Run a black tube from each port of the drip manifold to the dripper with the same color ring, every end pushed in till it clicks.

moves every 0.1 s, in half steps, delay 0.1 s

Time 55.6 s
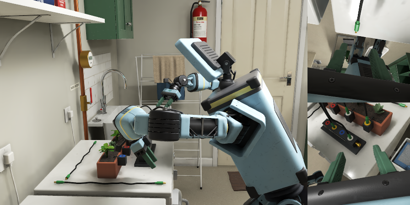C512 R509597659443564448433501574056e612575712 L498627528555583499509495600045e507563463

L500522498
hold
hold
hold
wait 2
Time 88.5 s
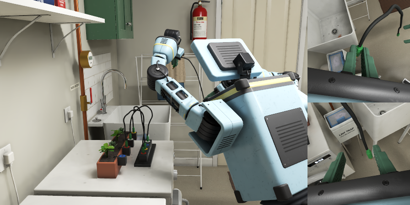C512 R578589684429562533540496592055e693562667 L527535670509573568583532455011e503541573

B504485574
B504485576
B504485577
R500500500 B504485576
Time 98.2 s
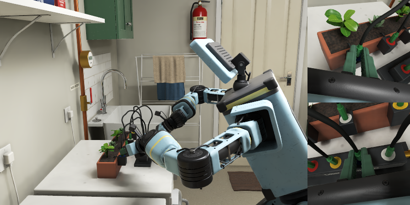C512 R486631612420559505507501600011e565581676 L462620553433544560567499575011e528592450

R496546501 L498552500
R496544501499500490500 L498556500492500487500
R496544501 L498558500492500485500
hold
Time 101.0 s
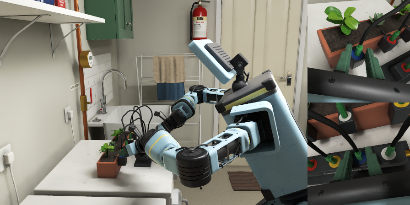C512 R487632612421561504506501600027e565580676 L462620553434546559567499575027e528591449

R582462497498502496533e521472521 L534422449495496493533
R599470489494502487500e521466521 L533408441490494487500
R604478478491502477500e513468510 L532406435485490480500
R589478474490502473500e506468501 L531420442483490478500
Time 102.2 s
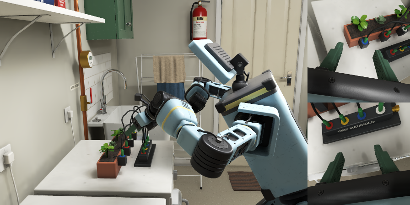C512 R518618605436577499510509599060e570569680 L476590532439565545559499581060e538578440

hold
hold
hold
hold
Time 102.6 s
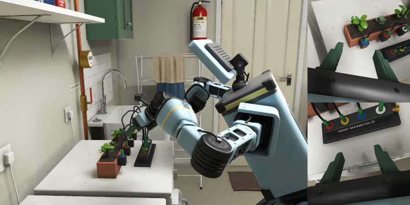C512 R518618605436577499510509599060e570569680 L476590531439565545559499581060e538578440

hold
hold
hold
hold
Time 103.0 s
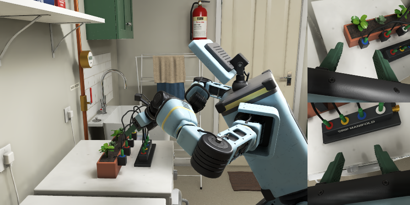C512 R518618605436577499510509599060e570569680 L476590531439565545559499581060e538578440

done
